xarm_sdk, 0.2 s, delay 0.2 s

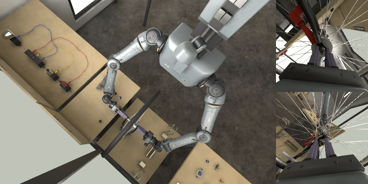R 474 -71 100, 0 100 0, 42 0 91, 23. L 473 76 100, 0 -100 0, 67 0 74, 23. Base. Camera 649 11 1458, -28 -10 -95, -66 75 11
right.set_servo_cartesian([474.0, -70.9, 99.9, 89.9, -24.6, -179.8])
right.set_gripper_position(206)
left.set_servo_cartesian([473.0, 76.0, 100.3, 90.0, 42.1, 0.1])
left.set_gripper_position(206)
base.move(0.0, 0.0, 0.0)

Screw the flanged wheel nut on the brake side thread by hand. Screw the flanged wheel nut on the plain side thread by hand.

right.set_servo_cartesian([474.1, -71.0, 99.8, 90.1, -31.3, -179.9])
right.set_gripper_position(115)
left.set_servo_cartesian([472.7, 76.0, 100.0, 90.1, 35.5, 0.7])
left.set_gripper_position(115)
